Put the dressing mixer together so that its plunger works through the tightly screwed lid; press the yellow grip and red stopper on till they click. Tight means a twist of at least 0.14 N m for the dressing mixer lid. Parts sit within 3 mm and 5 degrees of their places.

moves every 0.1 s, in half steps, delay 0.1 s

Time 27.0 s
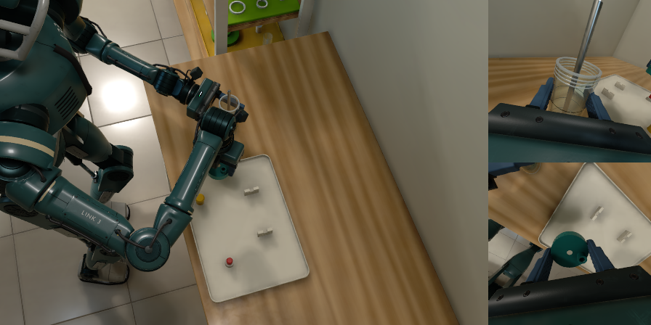C564 R500814397500600500593500462060e467771331 L513828439590508457457500410053e399825501

R523448580500462500500e535446572
R523452580500462500500e527454575
R521460581500462500500
R521468581502462499500
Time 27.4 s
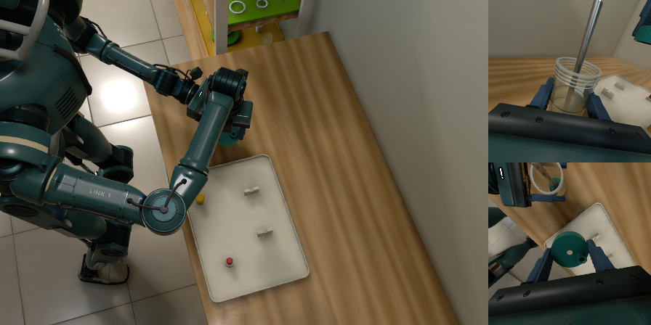C564 R505802414499600500599501490060e475760347 L513828439590508457457500410053e399825501

R523476580502462499500
R523484580502462499500
R521490576499464498500
R520492568499466498500
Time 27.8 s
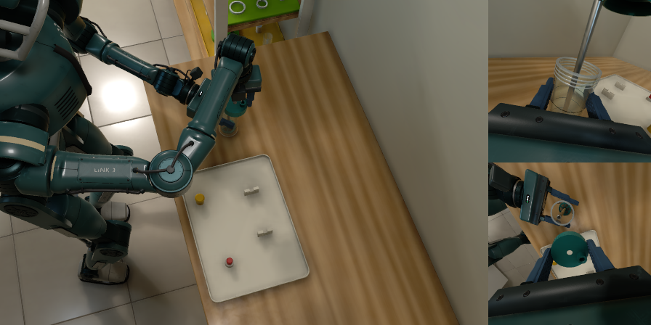C564 R510797431499600500598501519060e477755365 L513828439590508457457500410053e399825501

R516494554500474500500
R510496537502480499500
R506500517502474499500
R502500505500462500500
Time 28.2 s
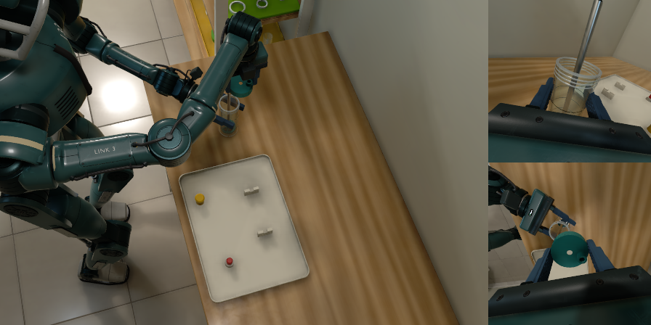C564 R513795443499600500593501538060e475751379 L513828439590508457457500410053e399825501

R500500500500442500500
R500500500500424500500
R500500500500414500500
R500500500500412500500
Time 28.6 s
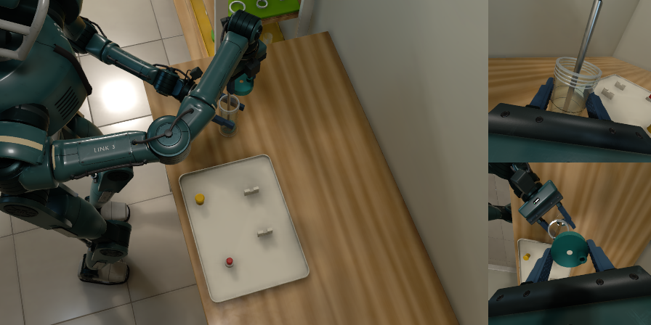C564 R513795443500600500570500572060e475751379 L513828439590508457457500410053e399825501

R500500500500410500500
R502500499500414500500
R500500500500426500500
R500500500500442500500
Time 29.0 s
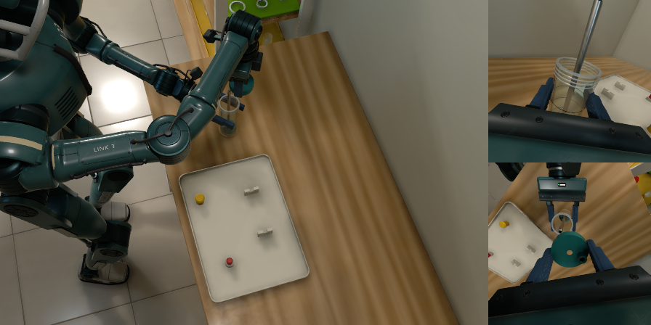C564 R513795443500600500512500599060e475750379 L513828439590508457457500410053e399825501

R500500500500466500500
hold
hold
hold
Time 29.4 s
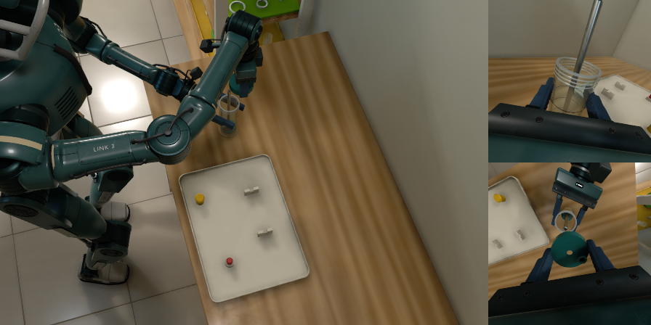C564 R513795443500600500484500599060e475750379 L513828439590508457457500410053e399825501

R506500499
R510500498
R508500499500498500500
hold
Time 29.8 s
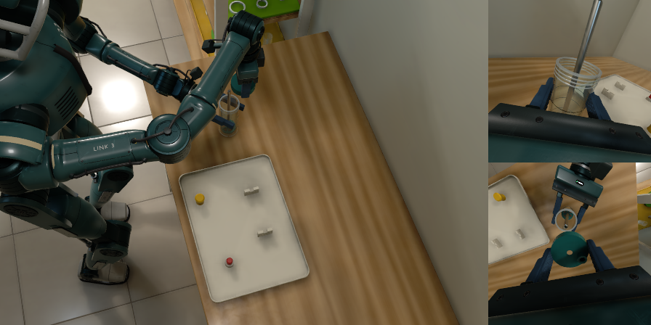C564 R514795443500600500484500599060e475749380 L513828439590508457457500410053e399825501

hold
hold
R488506499
R474510496
R460516494
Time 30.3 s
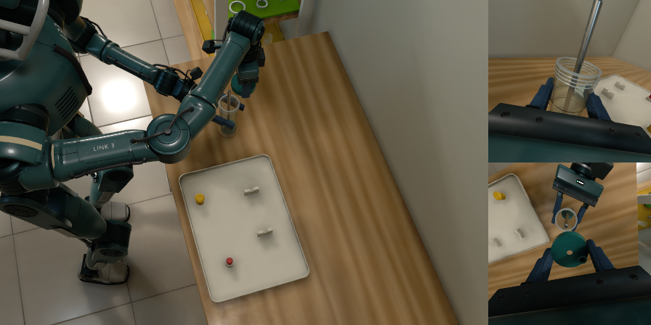C564 R514796443500600500483500599060e475750379 L513828439590508457457500410053e399825501

R457520493
R472526495e502526486
R488530499e500526496
R497528499
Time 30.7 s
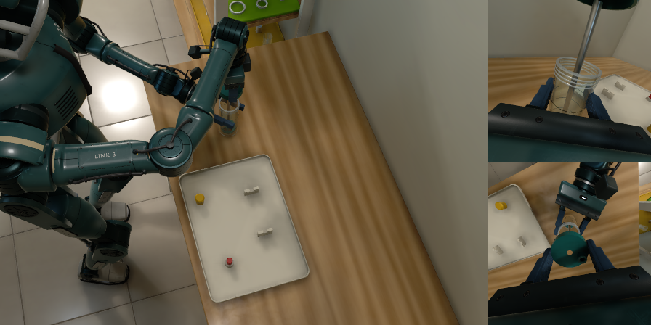C564 R506800442500600500483500599060e476754374 L513828439590508457457500410053e399825501

R500526500
R502530499
R502538499
R502538499
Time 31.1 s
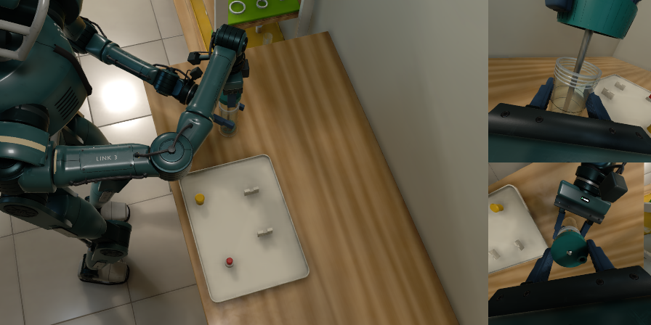C564 R506806442500600500483500599060e476757373 L513828439590508457457500410053e399825501

R502530499
R500518500
R500506500
hold
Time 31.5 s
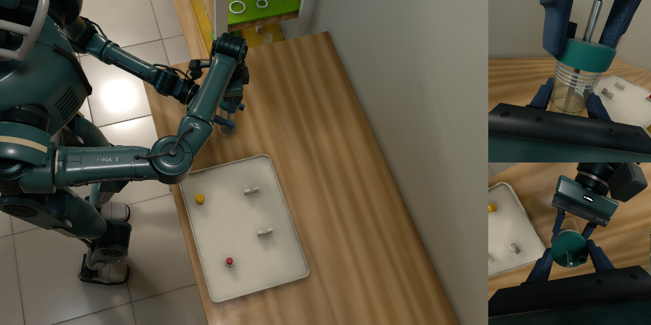C564 R506813442500600500483500599060e476760373 L513828439590508457457500410053e399825501

hold
R500502500
R500506500
R500510500
R502510499
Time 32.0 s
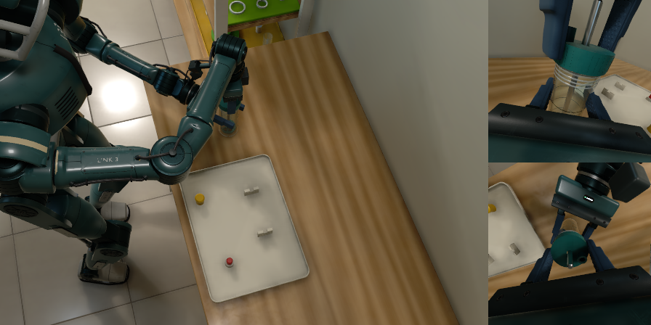C564 R506813442500600500483500599060e476761373 L513828439590508457457500410053e399825501

R502508499
R500508500
R500510500
R501512502
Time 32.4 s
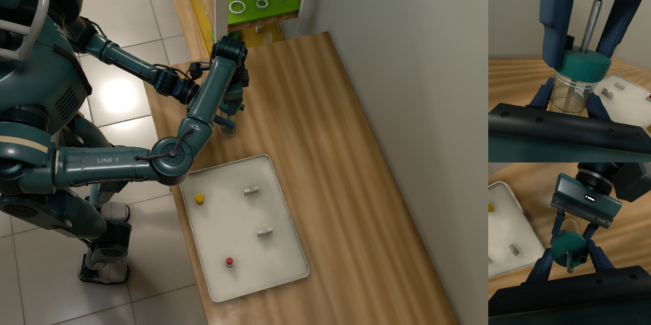C564 R506815442500600500483500599060e476762373 L513828439590508457457500410053e399825501

R500510500
R500510500
R500500500 L500500500
hold
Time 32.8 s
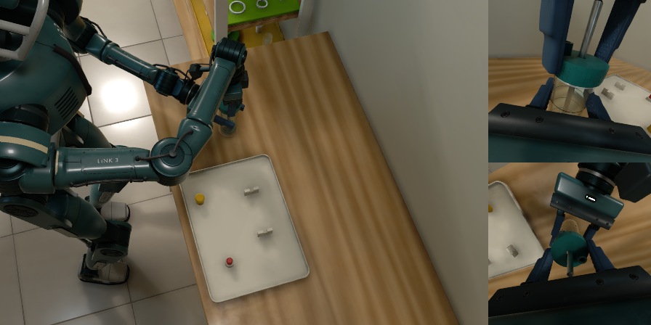C564 R506816441500600500483500599060e476762373 L513828439590508457457500410053e399825501

hold
hold
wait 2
R500500500500526500500
R500502500500556500500
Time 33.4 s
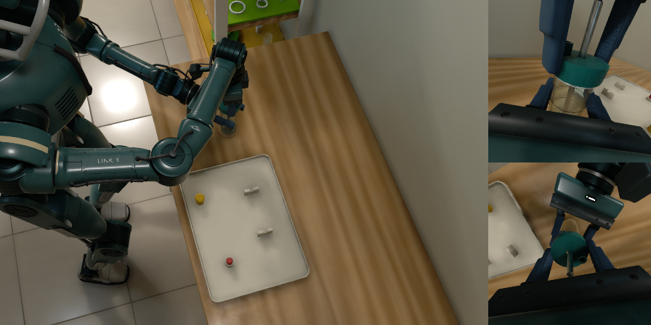C564 R506816441500600500483500599060e476762373 L513828439590508457457500410053e399825501

R500502500500582500500
R500502500500600500500
R500502500500608500500
R500502500500610500500
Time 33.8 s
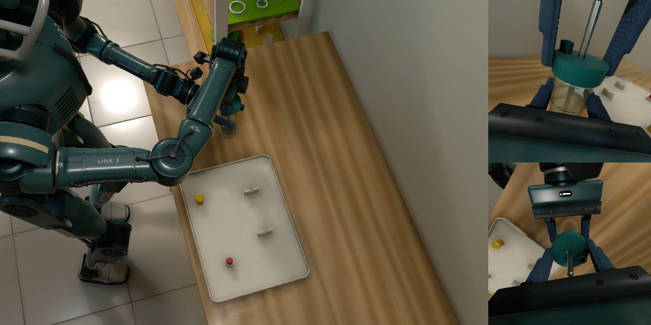C564 R506816442500600500538500593060e475763373 L513828439590508457457500410053e399825501

R500502500500612500500
R500502500500610500500
R500502500500610500500e496516502
R500502500500610500500
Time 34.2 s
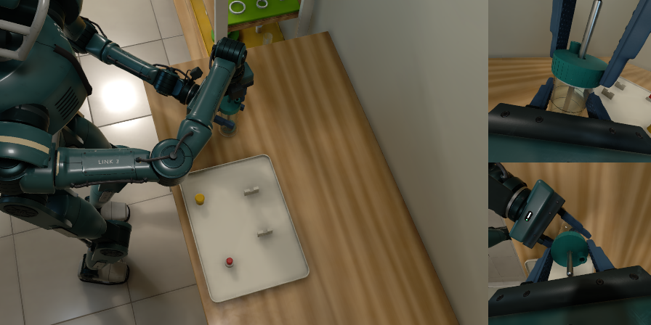C564 R506817442500600500593500536060e475764373 L513828439590508457457500410053e399825501

R500502500500610500500
R500502500500610500500
R500502500500610500500
R500502500500612500500
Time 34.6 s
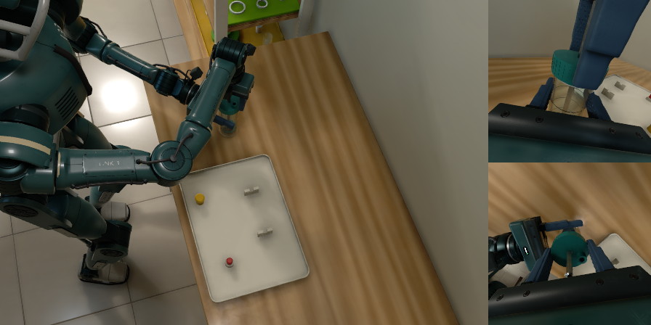C564 R506817442500600500590500457060e475767374 L513828439590508457457500410053e399825501

R500502500500612500500
R498502501500610500500e494518501
R498502501500610500500
R498502501500612500500
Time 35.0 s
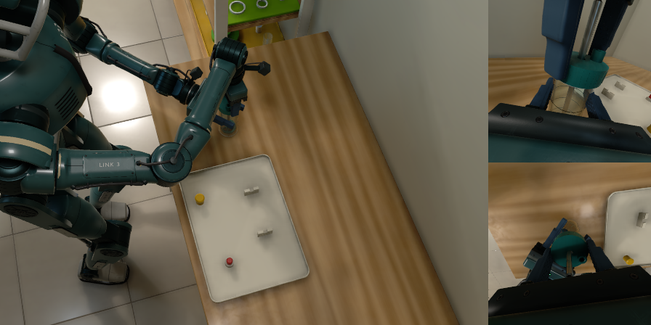C564 R506817442500600500531500405060e474770375 L513828439590508457457500410053e399825501

R500502500500612500500
R500502500500610500500
R500502500500610500500e492522506
R498502501500612500500
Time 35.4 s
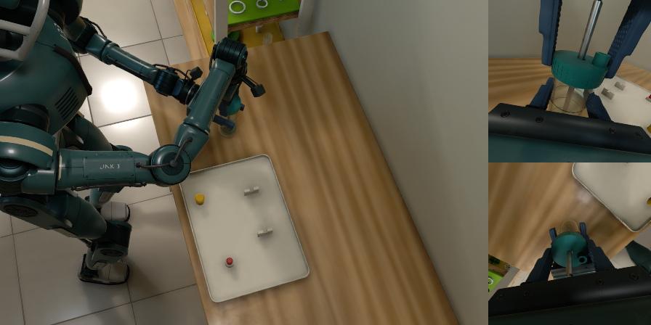C564 R506817442500600500451500413060e473773375 L513828439590508457457500410053e399825501

R498502501499610498500
R500502500500606500500
R500502500500590500500
R500502500500568500510
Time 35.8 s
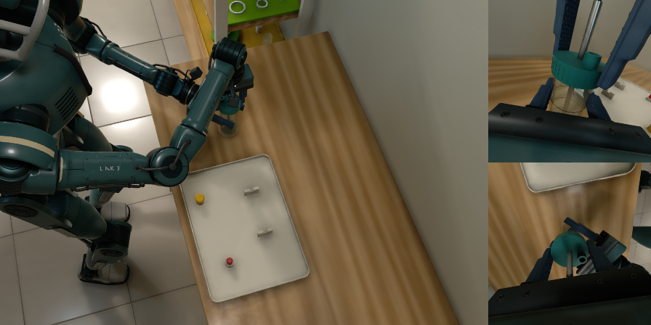C564 R506817442500600500403500475060e471777377 L513828439590508457457500410053e399825501

R498502501500538500500
R500500500
hold
R502500499500496500500
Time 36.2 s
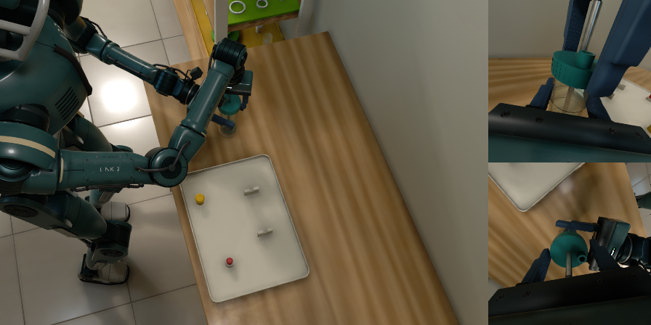C564 R506817442500600500400500507070e471778378 L513828439590508457457500410053e399825501

R500500500500476500500
R500500500500448500500
R500500500500420500500
R500500500500402500500
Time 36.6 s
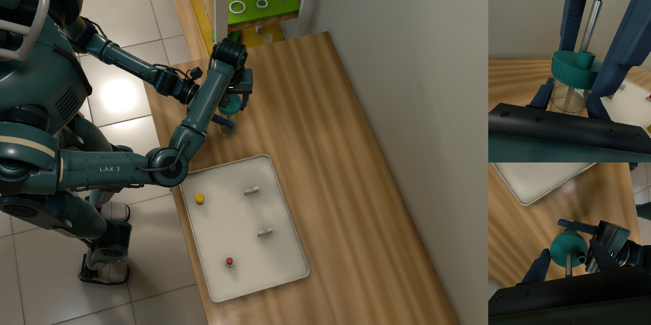C564 R506817442500600500401500489070e471777377 L513828439590508457457500410053e399825501

R500500500500394500500
R500498500500390500500e505488496
R500500500500392500500
R501500502500392500500
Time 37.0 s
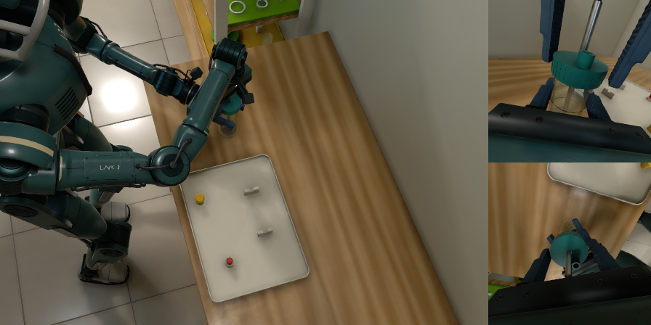C564 R506817441500600500436500423070e473774376 L513828439590508457457500410053e399825501

R500500500500390500500
R500500500500390500500
R502500499500392500500
R500500500500392500500
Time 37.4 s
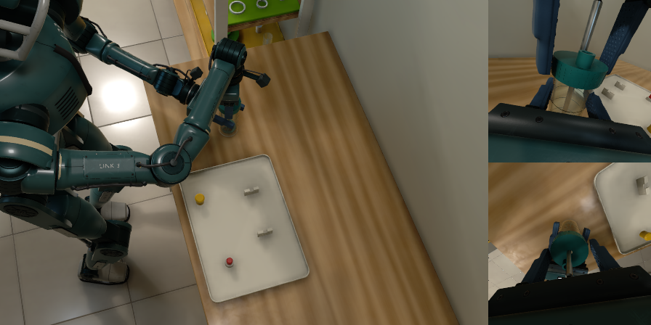C564 R506817442500600500510500401070e474771375 L513828439590508457457500410053e399825501

R500500500500390500500
R500498500500392500500e502494499
R500500500500394500500
R500500500500392500500
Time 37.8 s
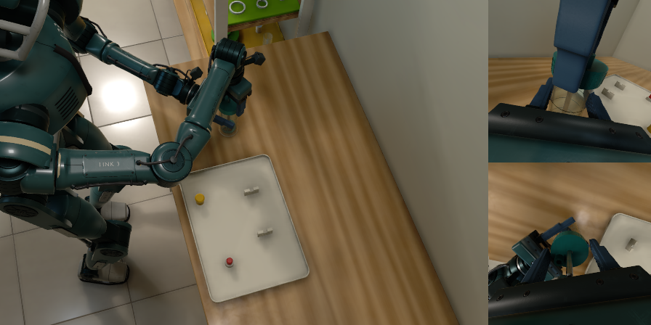C564 R506817441500600500578500438070e474768374 L513828439590508457457500410053e399825501

R500500500500392500500
R500500500498390501500
R500500500498392501500
R500500500500392500500
